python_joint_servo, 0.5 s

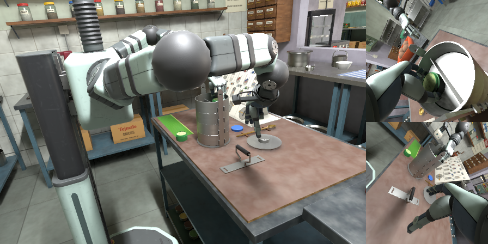R joints 140 72 41 106 51 -34 -116, 442 -309 976, 1 1 -100, 37 93 1, 81, tips 13 -10 103, 20 89 104, 5 90 105, -8 34 55. L joints 114 27 64 95 32 -23 -94, 504 9 974, 7 -1 -100, -9 100 -2, 35, tips 12 -8 105, 13 -74 105, 5 -38 53, -8 -36 47. Torso joints 718. Base. Camera 32 -829 1268, 32 87 -37, 92 -37 -9
right.servo_j([2.438, 1.249, 0.718, 1.842, 0.886, -0.588, -2.020])
right.gripper.move(0.081)
right.move_thumb(0.013, -0.010, 0.103)
right.move_index(0.020, 0.089, 0.104)
right.move_middle(0.005, 0.090, 0.105)
right.move_ring(-0.008, 0.034, 0.055)
left.servo_j([1.993, 0.463, 1.112, 1.662, 0.556, -0.408, -1.634])
left.gripper.move(0.035)
left.move_thumb(0.012, -0.008, 0.105)
left.move_index(0.013, -0.074, 0.105)
left.move_middle(0.005, -0.038, 0.053)
left.move_ring(-0.008, -0.036, 0.047)
torso.move(0.718)
base.move(0.000, 0.000, 0.000)

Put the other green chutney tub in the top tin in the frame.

right.servo_j([2.438, 1.250, 0.718, 1.844, 0.886, -0.586, -2.019])
right.move_thumb(0.013, -0.011, 0.103)
left.servo_j([2.103, 0.545, 1.206, 1.849, 0.644, -0.405, -1.516])
left.gripper.move(0.045)
left.move_thumb(0.012, 0.000, 0.105)
left.move_index(0.013, -0.080, 0.106)
left.move_middle(0.005, -0.038, 0.058)
left.move_ring(-0.008, -0.034, 0.052)
